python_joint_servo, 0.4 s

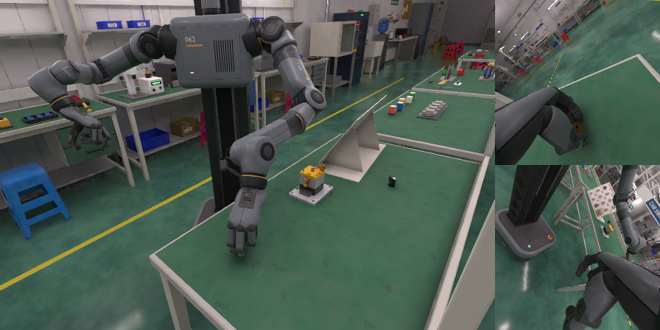R joints -18 68 15 125 97 -81 -83, 400 -367 835, 24 -11 -96, -16 98 -15, 36, tips 17 10 114, 27 82 115, 6 44 74, -13 40 67. L joints 32 31 -44 80 25 -54 35, 664 148 702, -1 0 -100, -98 20 1, 27, tips 17 -25 123, 26 -69 124, 6 -69 124, -13 -40 67. Torso joints 583. Base. Camera 1150 225 1163, -88 -10 -46, -9 100 -5
right.servo_j([-0.320, 1.191, 0.265, 2.176, 1.700, -1.420, -1.441])
right.gripper.move(0.036)
right.move_thumb(0.017, 0.010, 0.114)
right.move_index(0.027, 0.082, 0.115)
right.move_middle(0.006, 0.044, 0.074)
right.move_ring(-0.013, 0.040, 0.067)
left.servo_j([0.565, 0.538, -0.759, 1.402, 0.431, -0.938, 0.605])
left.gripper.move(0.027)
left.move_thumb(0.017, -0.025, 0.123)
left.move_index(0.026, -0.069, 0.124)
left.move_middle(0.006, -0.069, 0.124)
left.move_ring(-0.013, -0.040, 0.067)
torso.move(0.583)
base.move(0.000, 0.000, 0.000)

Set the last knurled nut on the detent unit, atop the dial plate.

right.move_thumb(0.017, 0.011, 0.114)
right.move_middle(0.006, 0.044, 0.075)
left.gripper.move(0.014)
left.move_thumb(0.017, -0.031, 0.123)
left.move_index(0.025, -0.062, 0.124)
left.move_middle(0.006, -0.060, 0.124)
